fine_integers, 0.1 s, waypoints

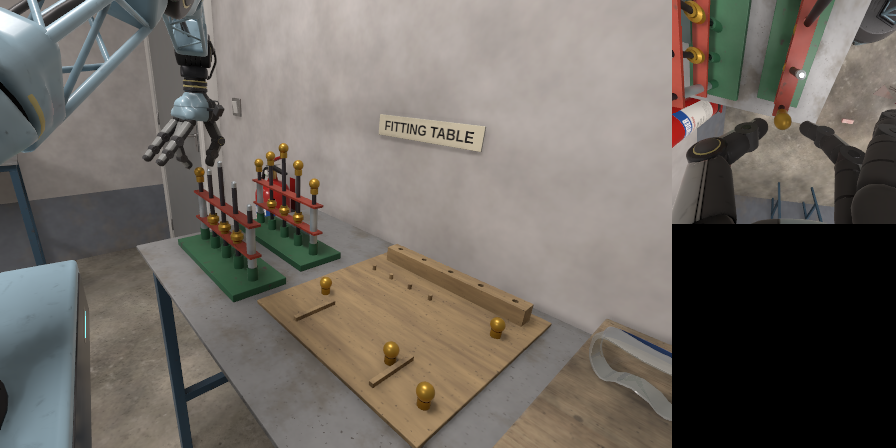R 445 783 258, -5 -1 -100, -94 -34 5, 43, tips 0 -34 176, 30 123 159, 0 32 178, -30 125 157. Camera 219 -256 466, 52 78 -36, 84 -54 4
44538,78259,25792,25449,-17763,-531,4254,0,-3405,17561,3034,12271,15884,0,3179,17840,-3034,12465,15703

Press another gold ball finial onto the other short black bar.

44791,77344,28640,25448,-17752,-448,4270,0,-3378,17584,3034,12493,15729,0,3208,17815,-3034,12457,15712
